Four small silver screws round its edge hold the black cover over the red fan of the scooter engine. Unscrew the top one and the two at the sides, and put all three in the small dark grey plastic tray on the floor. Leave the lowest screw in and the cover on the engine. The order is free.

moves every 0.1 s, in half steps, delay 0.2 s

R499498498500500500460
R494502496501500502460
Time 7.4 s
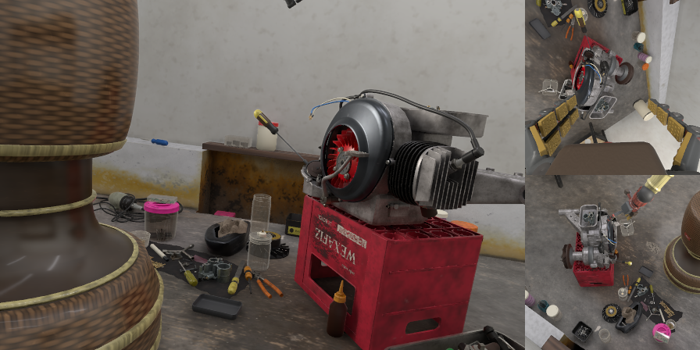C511 R526433511556583506550461578132e428304457

R487510492503502503460
R474526485504502507500
R459546478506502511460
R445564474508504516460
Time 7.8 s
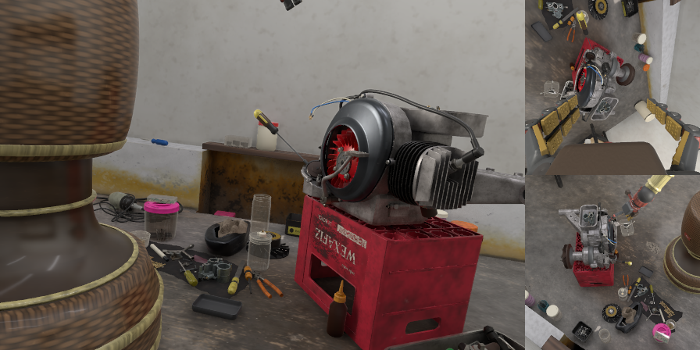C511 R523436509554584507551461576122e428304456

R436578473508506518460
R435584475509508520460
R434588478509508520460
R437592481506506519460
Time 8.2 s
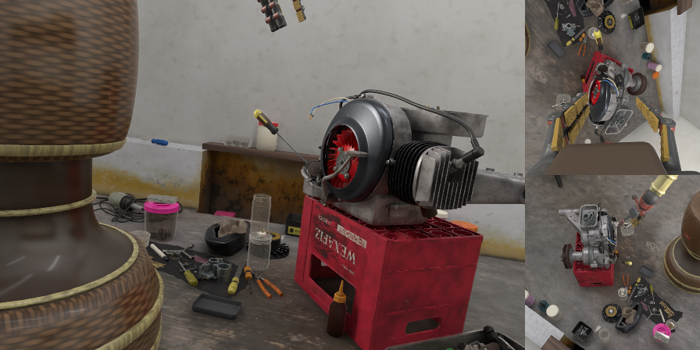C511 R511452504543590510560464572087e430307457

R441594486506506519460
R442596492506508517468
R445598493506508517500
R448598496505506515500
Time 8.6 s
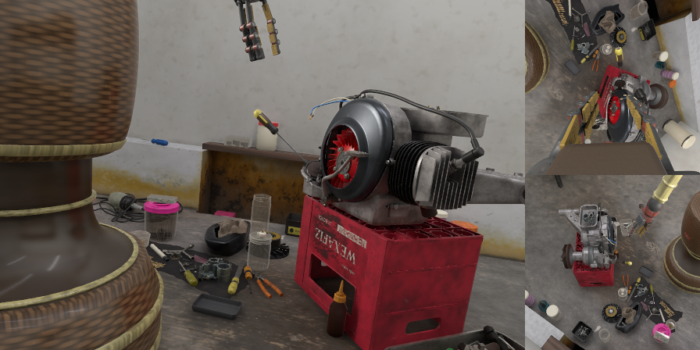C511 R498473501531594512568469567050e436316461

R452598501505506515500
R453600503502506514500
R458602506500506513500
R459602509500506513500
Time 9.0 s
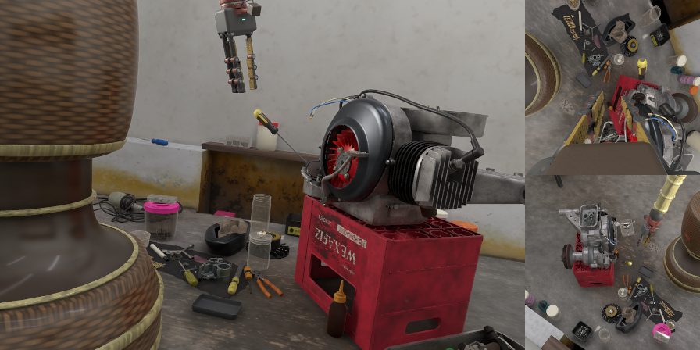C511 R487495501521597513574476562036e443330468

R461602511499506511500
R466602511499506509500
R466602511499506509500
R468604513498506507500
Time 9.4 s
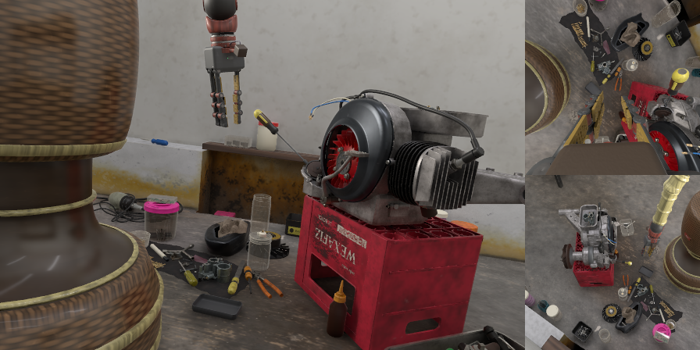C511 R479518503513599510579483559036e448349477

R471604516498506507500
R473604515498504507500
R474604517497504505500
R476604516497506505500
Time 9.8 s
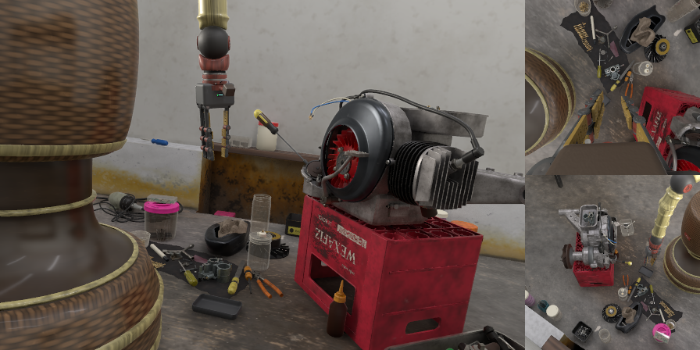C511 R473541507508599507582490556036e452370486

R478602518497506505500
R478604518497504505500
R478606518499504503500
R480604517499504503500
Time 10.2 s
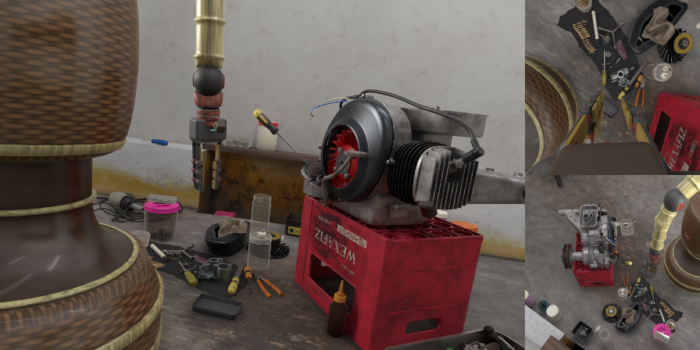C511 R468565510503600504585495553036e454392495

R484600516499506503500
R485598518499504503500
R484598516499504503500
R486594515498504501500
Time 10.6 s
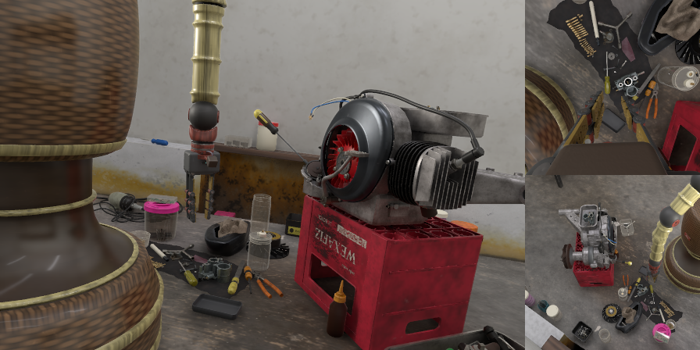C511 R464588514501600501587498550036e455414502

R487584513498504501500
R490568509
R494548508503502501500
R496526506
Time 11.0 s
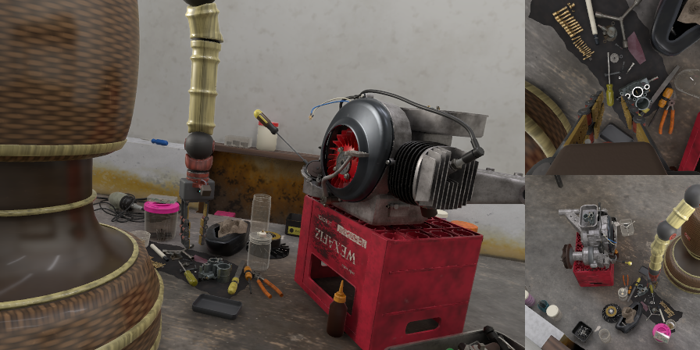C511 R461607516500600499588500547036e454433508

R499508503
hold
hold
hold
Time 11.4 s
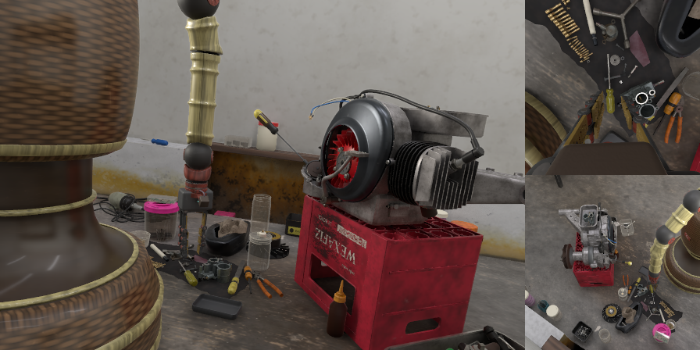C511 R460611517500600500588500547036e455437509

hold
hold
hold
R499494498
R499492498
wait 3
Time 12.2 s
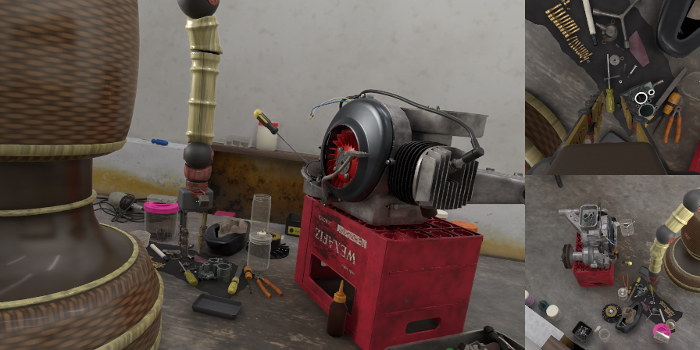C511 R461610517500600500588500547036e455436509

R499504490499500498497
R498512482
R497522472
R499530473500498500500
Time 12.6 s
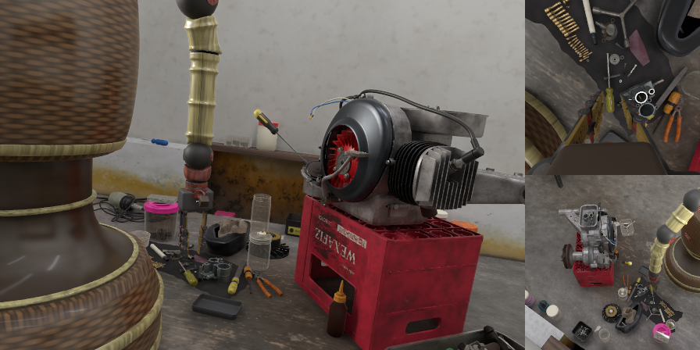C511 R460612515500600500588500547036e453438506

R499538477
R501538489
R501530496
R500518500
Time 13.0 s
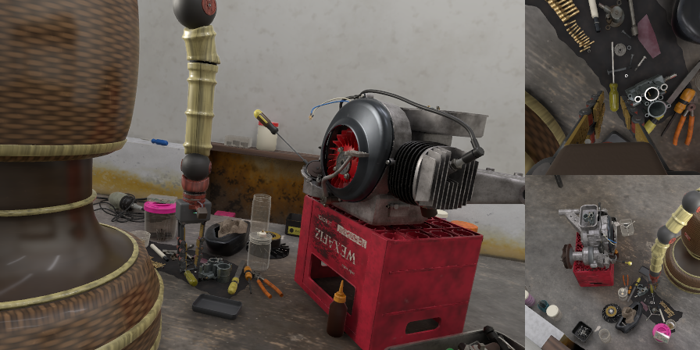C511 R460620511500600499588501548033e454446503

R500506500
hold
hold
hold
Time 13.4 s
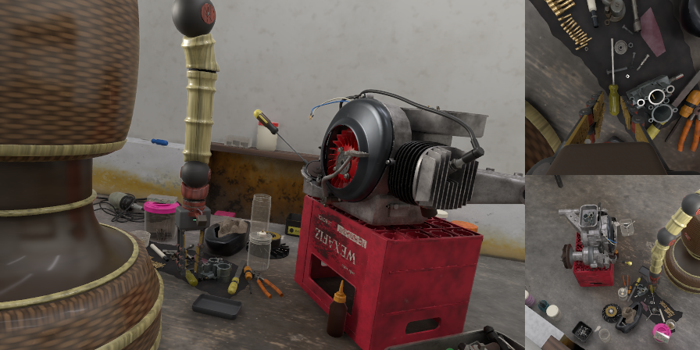C511 R460623511500600499588500548033e454449503

R500498500
R500502500502502499500
R498506501
R497508499500502500500
R500508500
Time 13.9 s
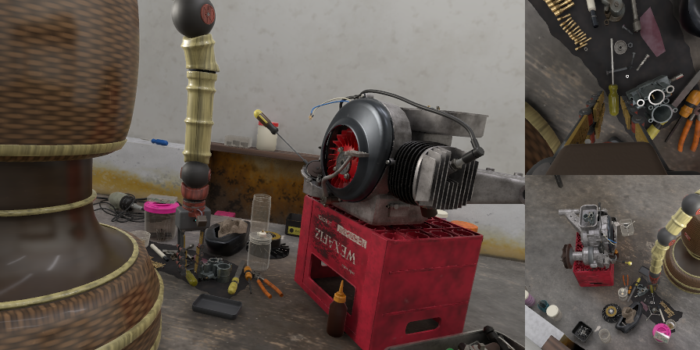C511 R460624511500600500588500547033e453450502

R500508500
R499506498
R499506498
R500508500
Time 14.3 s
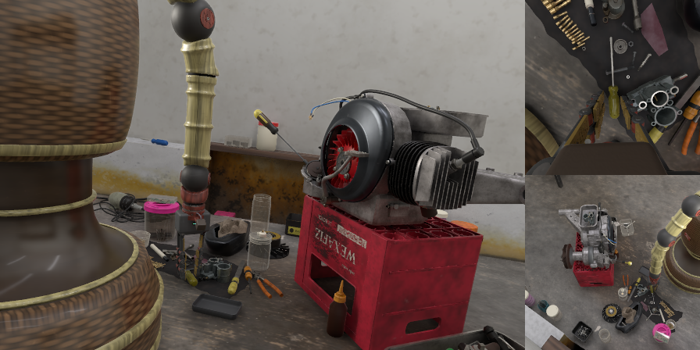C511 R460626511500600500589500546033e454453503

R500508500
R499508498
R499508498
R497508499
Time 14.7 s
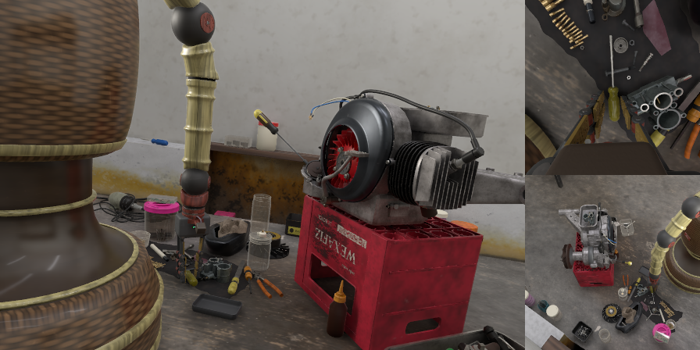C511 R461629511500600500589500546033e454455503

R499496498
hold
hold
R497496499
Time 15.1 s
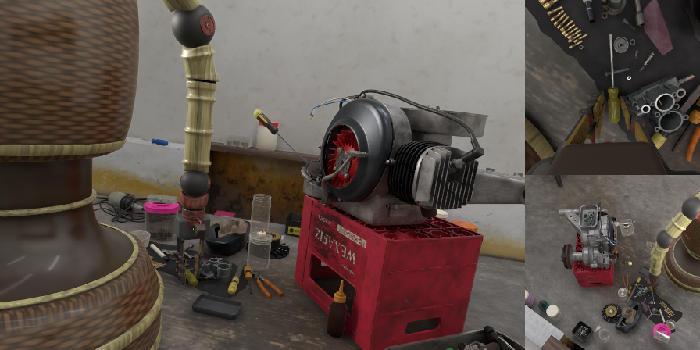C511 R461629511500600500589500546033e454456503

hold
hold
R498494501502500499467
hold
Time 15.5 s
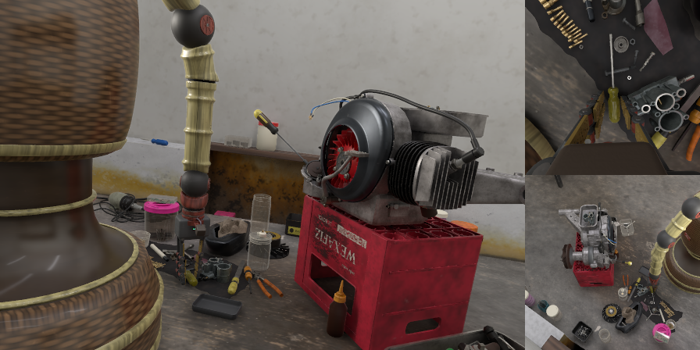C511 R460629511500600500589500546033e454456503

R500494500
hold
hold
hold
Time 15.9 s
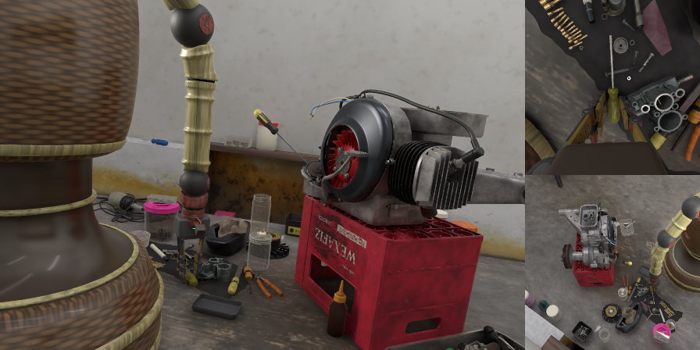C511 R460629511500600500589500546021e453456502

hold
hold
R499486498
R499474498
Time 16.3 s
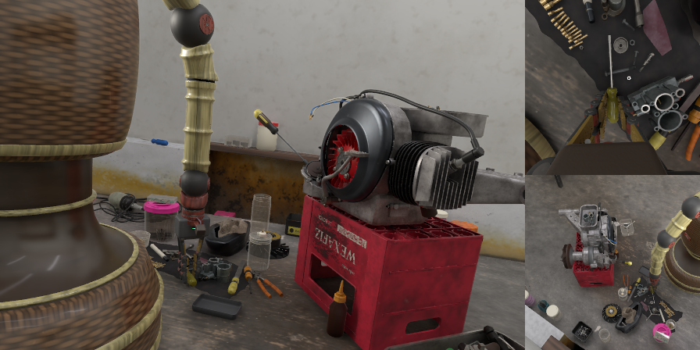C511 R460629511500600500589500546020e453456502

R499456498
R499440496500502500500
R505426490498506501500
R512418479498512501500
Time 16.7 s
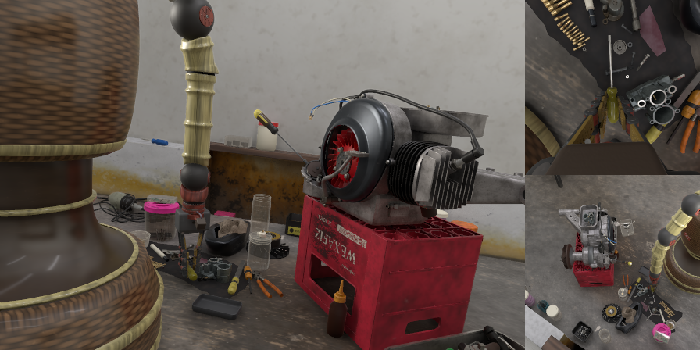C511 R461621511501600501589499546020e453448501

R522418463500520500500
R531422448500526500500
R539428439500532500500
R543430433498536501500
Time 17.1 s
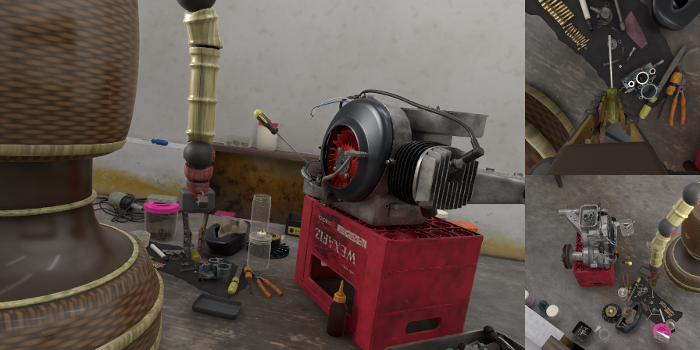C511 R465604505501600501594499534020e456431495

R545430431498538501500
R546430430498538501500
R546430430498538501500
R546430430498540501500
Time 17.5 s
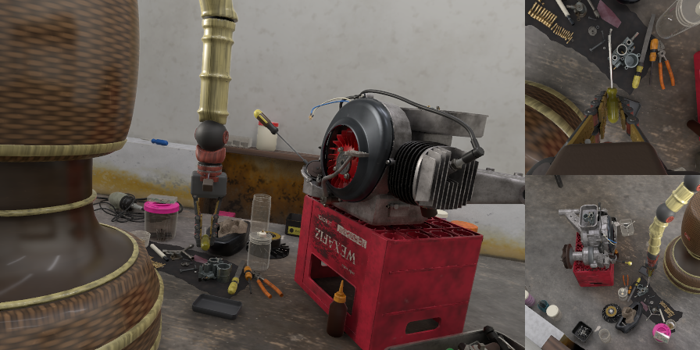C511 R474590491501600501600499508020e465416483

R546430430498540501500
R546430430498538501500
R547428432498538501500
R545428433498538501500
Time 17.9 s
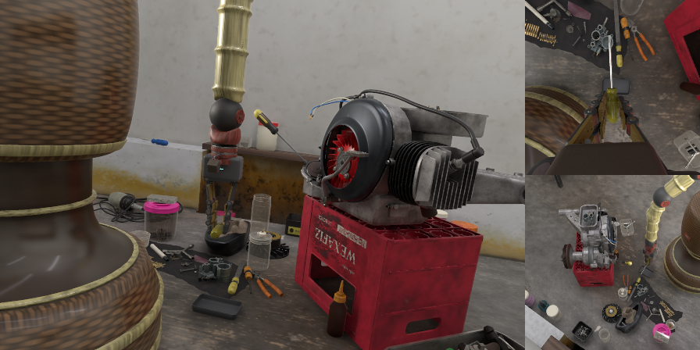C511 R484575476500600501598500479020e474402470

R547430432498538501500
R547430432500538500500
R547428432500538500500
R547428432498540501500
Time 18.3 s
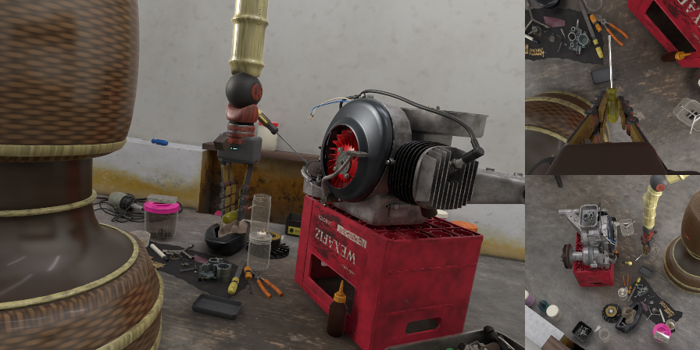C511 R494560462500600501588500453020e484387458

R547428432498540501500
R545430433498538501500
R544432435498536501500
R543436439498534501500
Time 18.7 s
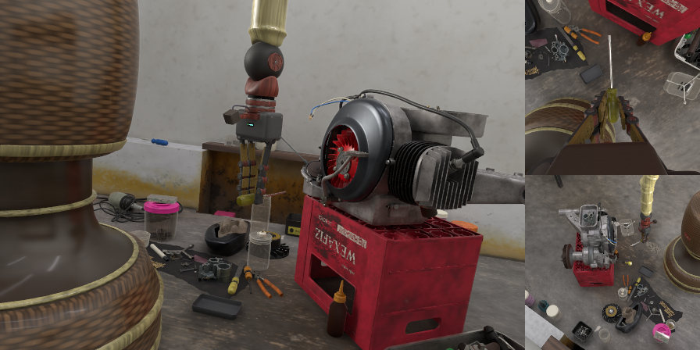C511 R503546448501600501572500430020e493372445

R531450454500526500500
R520466470500518500500
R514478479500512500500
R513478481500510500500
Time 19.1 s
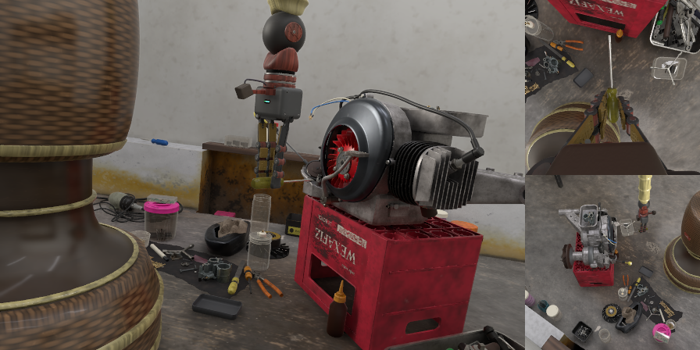C511 R510536438501600501557500418020e499362437

R511478482500510500500
R513478483500510500500
R513478483500510500500
R511480484500510500500
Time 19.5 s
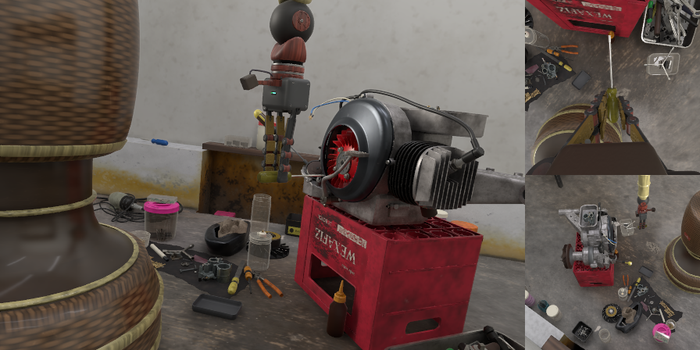C511 R513532434501600500550500414020e501358433

R516478484500510500500
R520476485501510502500
R523474486501510502500
R525474487503510501500
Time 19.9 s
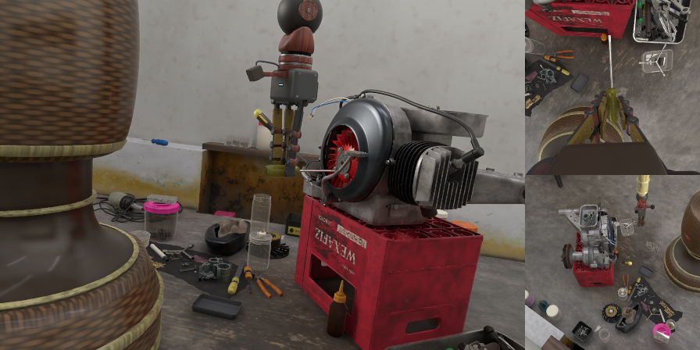C511 R517528431501600499544499410020e501354431

R539472498502510499500
R551474508
R555478520
R556482524500502500500
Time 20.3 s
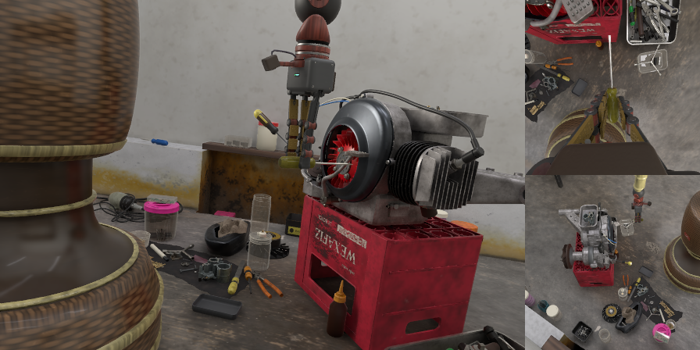C511 R525523430500600500538500407020e500351430

R550484524
R540486519
R527488512
R517490507
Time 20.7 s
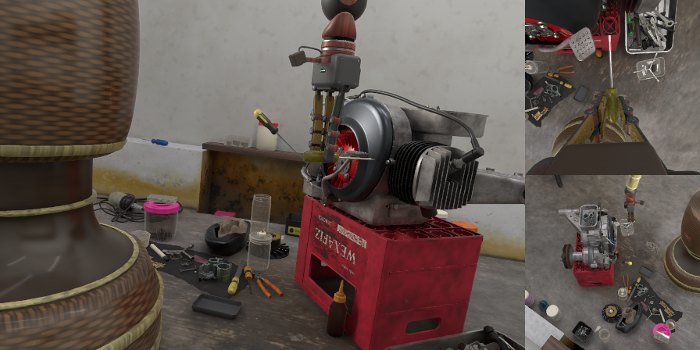C511 R536520435499600500537500407020e501352434

R508494504
hold
hold
hold
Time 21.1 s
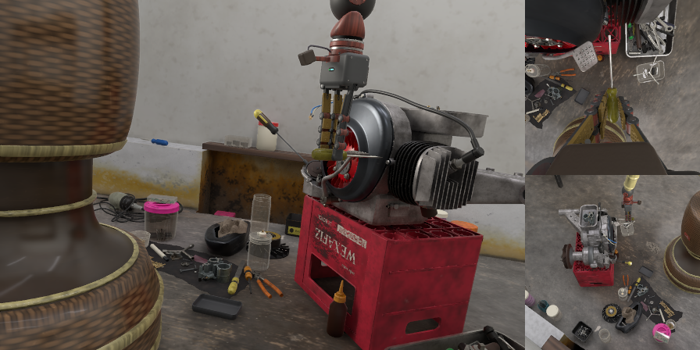C511 R539519436500600500537500407020e501352434

hold
R498496501
R501498504
R504498507
R507498508
R505498509
R505498509
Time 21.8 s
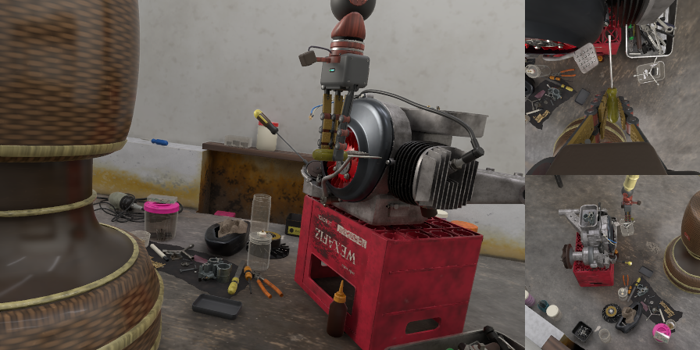C511 R540520437500600500537500407020e501352435

R506500506
R506502504
R505502503
R505502503
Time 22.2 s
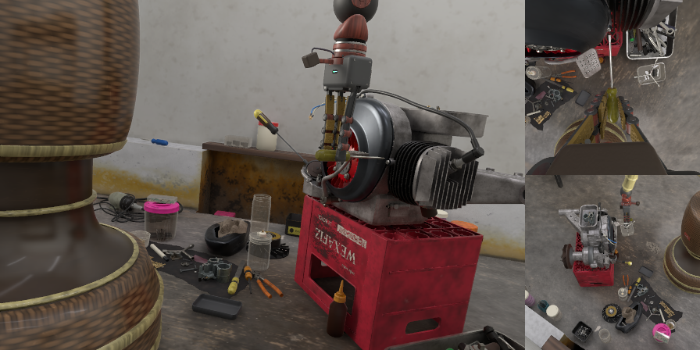C511 R541520438500600500537500407020e501354436

R505500503
R503502503
R505502503
R505502503
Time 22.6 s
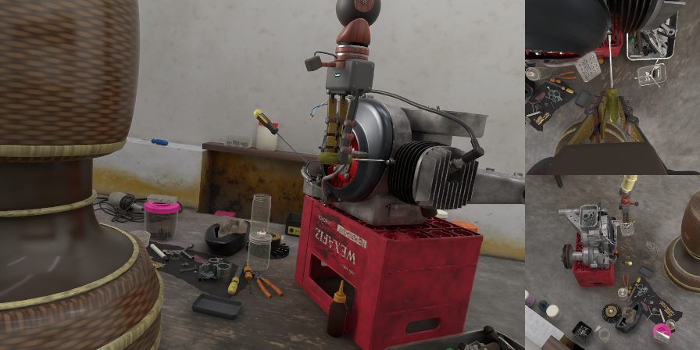C511 R543522439500600500537500407020e502355437

R505500503
R497494499
R497494499
hold
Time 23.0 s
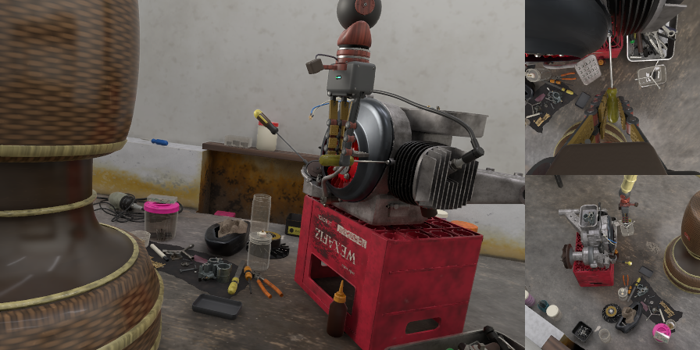C511 R543522439501600501537500407020e502356437

hold
hold
hold
hold
R498498501
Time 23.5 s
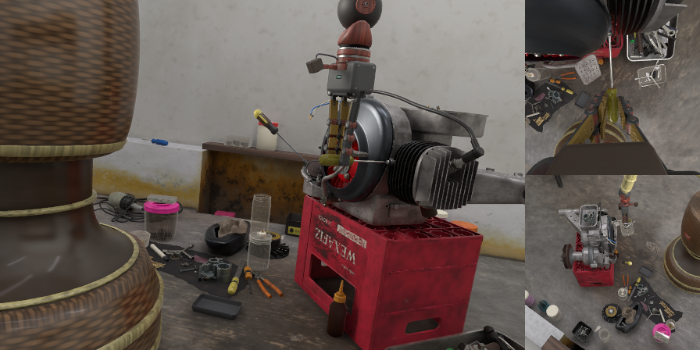C511 R543522439500600500537500407020e502356437

R498500501
R498502501
R498502501
R500502500
R500498500
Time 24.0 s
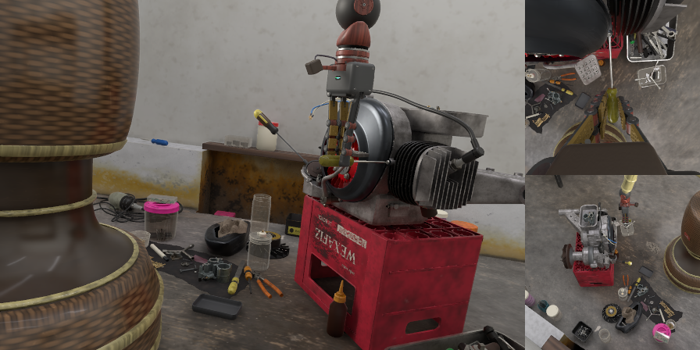C511 R543523439501600501537500407020e502356437

R503494501496500501500
R503494501489500497500
R501494504481500494500
R501496504478500490500
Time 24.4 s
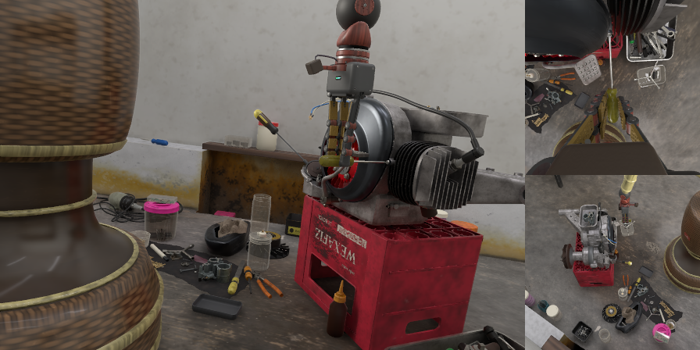C511 R543523439501600497537497407020e502356438

R503496503485498492500
hold
hold
R503494503497500499500
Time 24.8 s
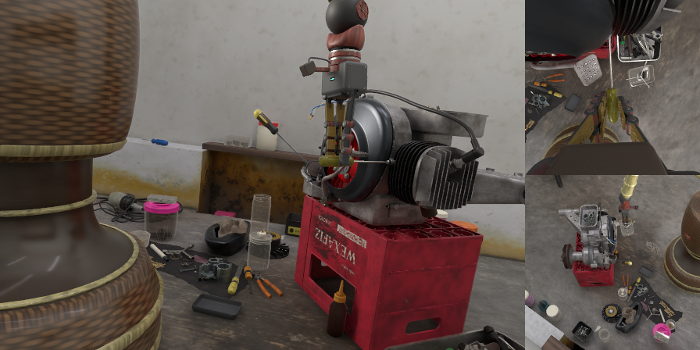C511 R543523439505599487536486408020e502356444

R501496504488500496500
R501496504476498491500
R501496504469498489500
R502496506467498488500
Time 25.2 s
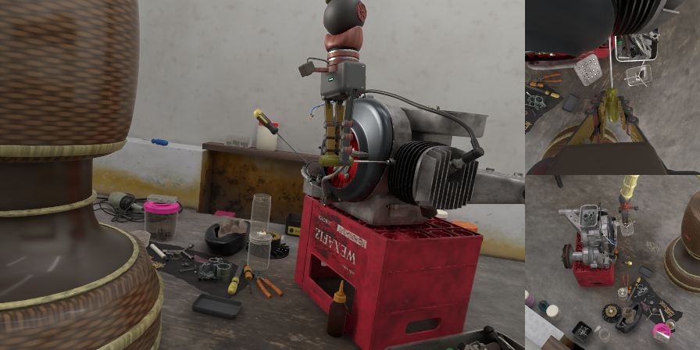C511 R543523440508598480535478409020e501356448

R501498504466498486500
R501498504466498486500
R501496504464498487500
R501496504464498487500
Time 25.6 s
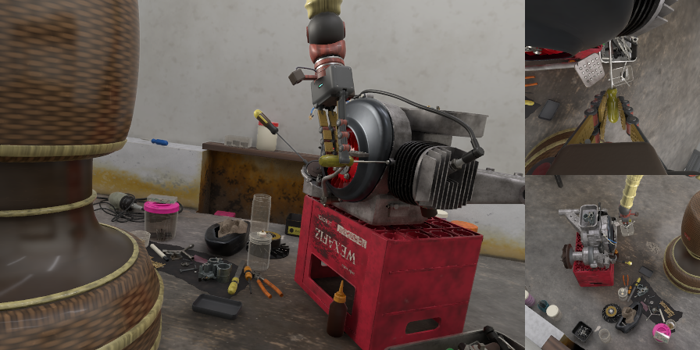C511 R543523440518588457532453417020e499362461

R501498504466498486500
R501498504467498488500
R501498504467498488500
R501498504467498488500
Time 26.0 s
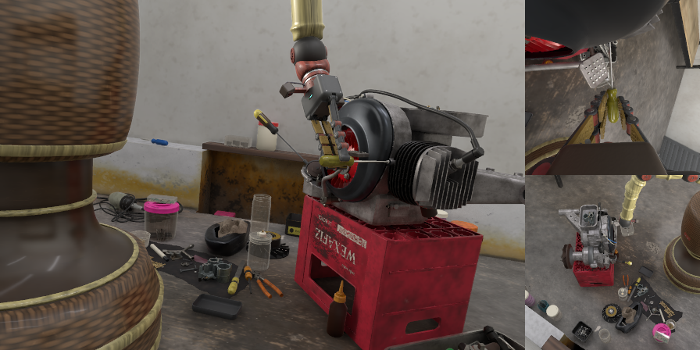C511 R543523440526572436526431432020e498372473

R501498502476498491500
R503496501488498496500
hold
hold
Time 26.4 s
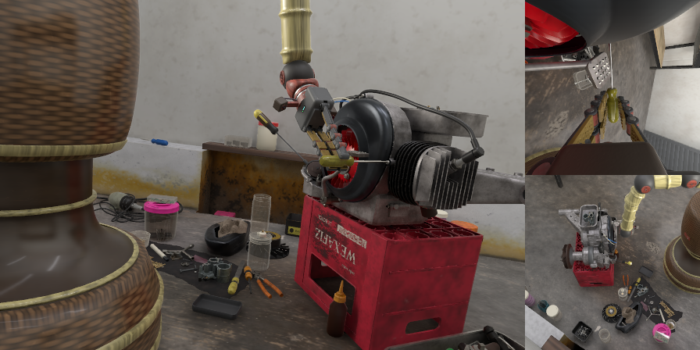C511 R543524441531558425521419446020e496382480

R496496499
R489494497
R479486492505500503500
R473474490512500504500
